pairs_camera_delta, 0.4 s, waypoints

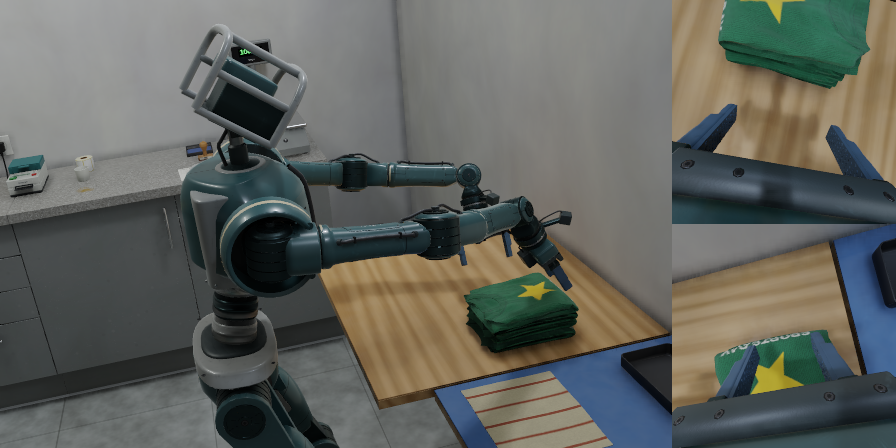R 506 122 1717, 57 70 42, 22 37 -90, 64. L 379 82 1897, 19 98 -10, -97 18 -15, 109. Base. Camera 970, -11 -91 -39

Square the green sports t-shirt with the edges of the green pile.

R: position x=-6 y=+6 z=-8 rotation rx=-0.3 ry=-0.6 rz=+1.5 grip=-11 | L: position x=+0 y=+0 z=-1 rotation rx=+0.5 ry=-0.2 rz=+0.3 | base forward=+0 left=+1 turn_left=+0.0
